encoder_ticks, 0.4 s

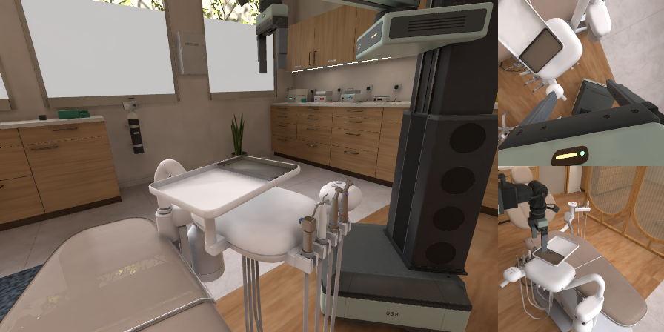R joints -39 36 0 -90 6, 484 348 1094, 0 0 -100, 53 -85 0, 110. Torso joints 850. Camera 415 1087 1016, 19 -94 -29, -98 -19 -4
1608,36,2049,1025,2122,110,850

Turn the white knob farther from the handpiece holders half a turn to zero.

1577,39,2047,1025,1972,110,850
